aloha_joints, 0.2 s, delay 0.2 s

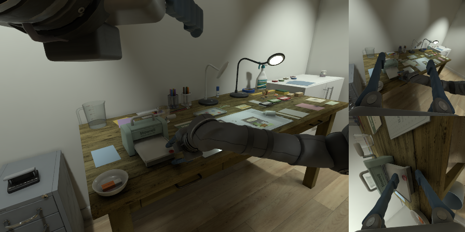R joints 17 31 -30 105 21 -88 -7, 622 -320 805, 71 -29 -65, -60 25 -76, 50. L joints 60 42 -57 143 43 -53 -116, 439 -52 1204, 53 -85 -7, -85 -53 0, 124. Camera 251 123 1172, 59 -73 -35, -79 -61 -5
[1.052, 0.725, -0.999, 2.504, 0.759, -0.926, -2.031, 1.00, 0.303, 0.539, -0.517, 1.829, 0.368, -1.543, -0.123, 0.40]

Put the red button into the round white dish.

[1.052, 0.725, -0.999, 2.504, 0.759, -0.926, -2.031, 1.00, 0.301, 0.539, -0.518, 1.830, 0.363, -1.539, -0.122, 0.08]
